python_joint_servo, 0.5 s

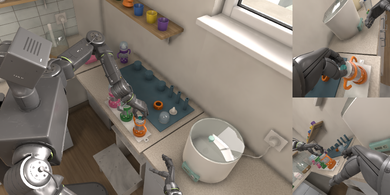R joints 40 25 -49 56 134 -72 -18, 498 -47 91, -64 76 -13, 76 65 0, 76, tips 13 -5 105, 18 83 105, 3 84 105, -10 84 102, -24 84 88. L joints 93 64 -114 133 38 -60 77, 440 192 133, 0 0 -100, -99 17 0, 13, tips 13 -27 104, 20 -52 105, 5 -54 105, -8 -36 47, -18 -35 42. Torso joints 824. Base. Camera 336 -524 1028, 12 68 -72, 99 -13 5
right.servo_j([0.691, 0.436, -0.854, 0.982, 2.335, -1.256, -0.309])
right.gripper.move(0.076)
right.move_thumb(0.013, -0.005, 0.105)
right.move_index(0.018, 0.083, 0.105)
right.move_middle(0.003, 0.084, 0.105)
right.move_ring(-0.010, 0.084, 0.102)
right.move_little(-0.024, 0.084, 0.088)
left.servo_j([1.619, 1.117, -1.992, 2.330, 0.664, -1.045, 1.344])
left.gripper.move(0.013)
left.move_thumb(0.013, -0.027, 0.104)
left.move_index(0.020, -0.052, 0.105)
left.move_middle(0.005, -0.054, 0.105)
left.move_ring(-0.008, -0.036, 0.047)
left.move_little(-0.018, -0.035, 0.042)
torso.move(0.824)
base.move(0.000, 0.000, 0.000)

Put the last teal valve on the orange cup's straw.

right.move_thumb(0.013, -0.006, 0.105)
left.servo_j([1.619, 1.119, -1.993, 2.327, 0.667, -1.036, 1.334])
left.gripper.move(0.018)
left.move_thumb(0.013, -0.024, 0.104)
left.move_index(0.020, -0.055, 0.105)
left.move_middle(0.005, -0.056, 0.105)
left.move_little(-0.018, -0.035, 0.043)
